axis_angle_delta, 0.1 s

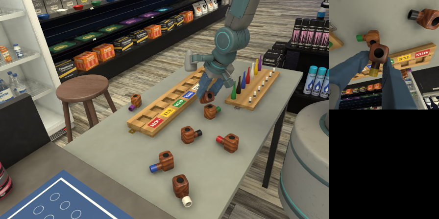R 489 97 108, 45 6 -89, 28 94 20, 37. Base. Camera -75 642 559, 69 -47 -55, -60 -80 -8

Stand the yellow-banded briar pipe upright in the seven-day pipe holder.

position: 1.2 1.9 0.1; rotation: -0.29 -0.72 0.63 9.5; gripper: 0.1
base: 0.0 0.0 0.0
